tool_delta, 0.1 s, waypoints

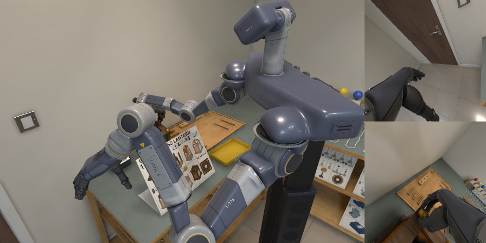R -192 752 1330, 0 100 0, 56 0 83, 18, tips 15 30 125, 24 63 125, 6 62 124, -10 43 56, -22 42 51. L -225 458 466, 0 100 0, 100 0 6, 96, tips 15 12 123, 21 -106 124, 4 -106 125, -13 -107 122, -28 -104 102. Base. Camera 963, -2 49 87, 100 4 0

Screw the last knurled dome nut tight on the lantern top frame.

R501502499500499497485t501505499i500498499m500499500r501499501l501499501 L501500500 B500500500
